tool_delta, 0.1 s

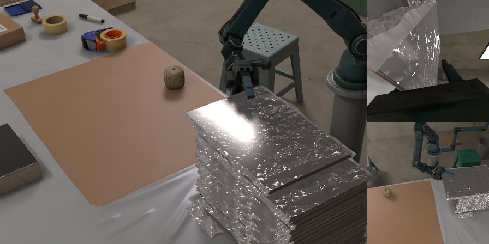R 141 945 1409, 13 26 -96, 14 -96 -24, 68. Camera 1198, -2 58 82, 100 4 0

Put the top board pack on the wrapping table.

R498529496500500500460
